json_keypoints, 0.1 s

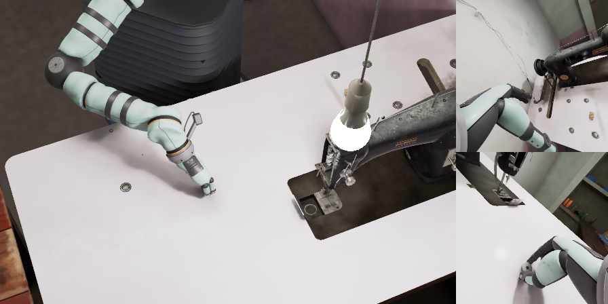R 377 -571 772, 10 15 -98, 83 -55 0, 7, tips 13 25 104, 13 53 105, 5 37 58. L 553 -92 1128, 0 0 -100, -100 0 0, 81, tips 13 10 103, 18 -89 104, 3 -89 105. Camera 798 -1400 2319, -22 51 -83, 92 39 -1
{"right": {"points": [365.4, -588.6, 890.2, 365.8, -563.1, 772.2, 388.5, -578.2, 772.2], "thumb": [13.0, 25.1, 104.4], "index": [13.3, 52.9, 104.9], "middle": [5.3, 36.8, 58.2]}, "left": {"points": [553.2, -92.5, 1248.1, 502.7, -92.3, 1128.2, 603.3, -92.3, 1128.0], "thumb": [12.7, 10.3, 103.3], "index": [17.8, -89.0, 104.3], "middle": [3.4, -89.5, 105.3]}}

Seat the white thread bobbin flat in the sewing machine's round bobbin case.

{"right": {"points": [365.7, -588.6, 890.2, 369.1, -565.2, 772.2, 385.8, -576.3, 772.2], "thumb": [13.9, 32.2, 102.3], "index": [14.0, 48.0, 103.7], "middle": [5.2, 36.7, 56.9]}, "left": {"points": [553.3, -92.7, 1248.0, 502.9, -92.5, 1128.1, 603.5, -92.5, 1128.0]}}
